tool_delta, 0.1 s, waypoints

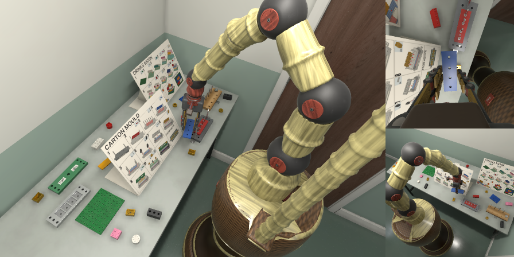R 75 821 731, -1 100 -1, 98 0 -18, 39. Base. Camera 993, 8 75 65, 99 -11 0

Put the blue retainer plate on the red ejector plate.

R576531510499501517491 B500500500
